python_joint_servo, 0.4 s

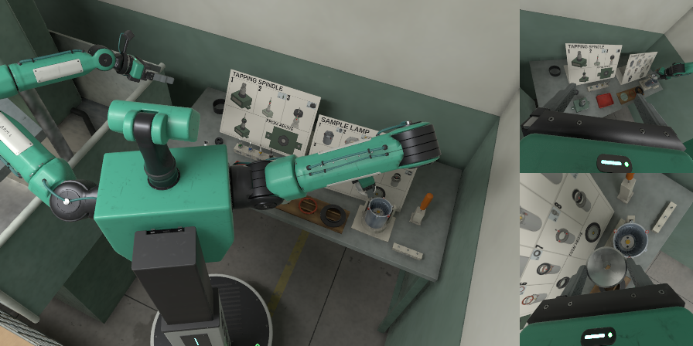R joints 15 118 -67 125 -122 40 119, 258 -648 1019, 6 -33 -94, -98 -19 0, 74. L joints 126 44 -117 113 135 -29 173, 562 43 1346, 23 -78 -58, -85 -45 27, 110. Torso joints 790. Base. Camera -562 -188 2283, 59 -5 -81, -9 -100 -1
right.servo_j([0.257, 2.067, -1.164, 2.176, -2.134, 0.706, 2.069])
right.gripper.move(0.074)
left.servo_j([2.204, 0.777, -2.036, 1.977, 2.354, -0.498, 3.015])
left.gripper.move(0.110)
torso.move(0.790)
base.move(0.000, 0.000, 0.000)

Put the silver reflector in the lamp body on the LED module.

right.servo_j([0.277, 2.081, -1.349, 2.051, -2.097, 0.574, 2.124])
right.gripper.move(0.064)
left.servo_j([2.203, 0.775, -2.036, 1.975, 2.354, -0.498, 3.014])
